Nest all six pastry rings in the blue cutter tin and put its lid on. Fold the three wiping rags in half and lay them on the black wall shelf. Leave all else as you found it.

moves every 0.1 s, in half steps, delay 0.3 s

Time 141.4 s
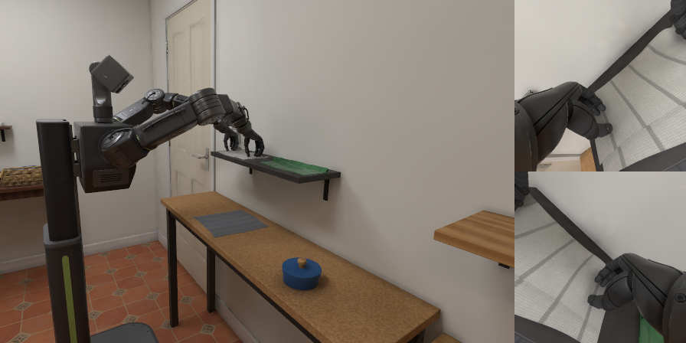C512 R496548574500600500581500558023t513521605i517557605m504557605r489558602l477559592e461499485 L469548612500600500419500442023t513479605i517443605m503443605r489443602l476441592e377494620

R494500498 L494500498
R492502496 L492502496
R488502493 L488500493
R488500491 L488500493
R488500491 L488500493
R490502493 L490500493t500501500m501500500
R492500496 L492500496
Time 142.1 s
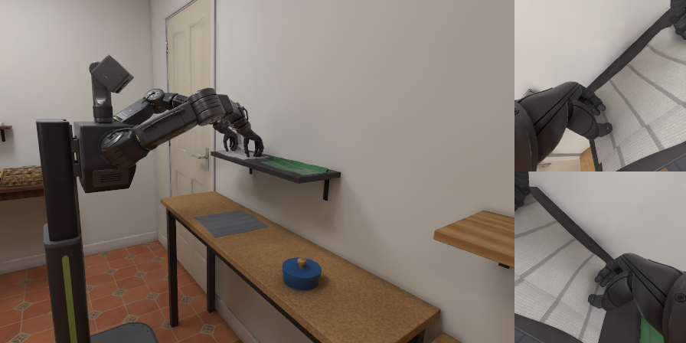C512 R495548573500600500581500558022t513522604i517557605m504557605r489558602l477559592e461499485 L468548611500600500418500442022t513478604i517443605m503443605r489443602l476441592e376494620

hold
Lm500501500
Ri501499500 L496500500
Rt499498500
hold
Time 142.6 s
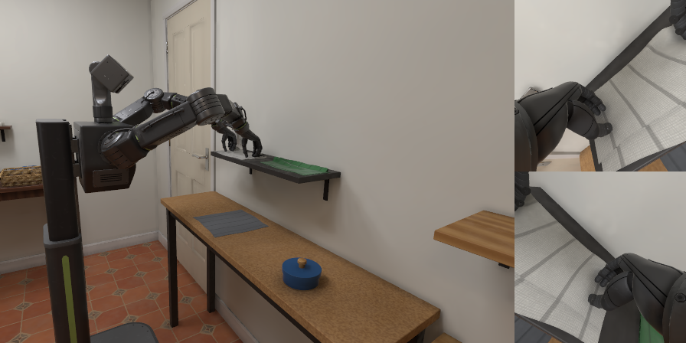C512 R494548572500600500581500558022t513522604i518557605m504557605r489558602l477559592e461499483 L467548610500600500419500442022t513478604i517443605m504443605r489443602l476441592e376493621

R500500500 L500500502t500501500
R504500504 L504500504m500500501
R508500506t500499501i499500500m499499501 L508500506
R510500509 L510500509t500501501
R511502511 L511500511
R511502511 L511500511m499498500
R511502511t500502499m500502500 L511502511t500499500m499498500
R511502511 L511502511
